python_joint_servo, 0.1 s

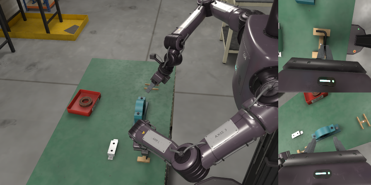R joints 83 62 -104 121 -54 -37 -20, 485 -221 205, 50 0 -87, -32 -93 -19, 60. L joints 54 27 -85 73 -56 -12 35, 473 50 28, 0 -31 -95, -100 1 0, 6. Torso joints 912. Base. Camera 354 808 1076, 14 -74 -66, -99 -15 -4
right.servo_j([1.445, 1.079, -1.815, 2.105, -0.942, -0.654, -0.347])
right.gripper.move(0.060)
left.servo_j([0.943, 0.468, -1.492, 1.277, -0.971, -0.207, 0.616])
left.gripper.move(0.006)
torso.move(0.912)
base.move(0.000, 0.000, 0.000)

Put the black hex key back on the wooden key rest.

left.servo_j([0.932, 0.463, -1.495, 1.259, -0.955, -0.202, 0.606])
left.gripper.move(0.000)
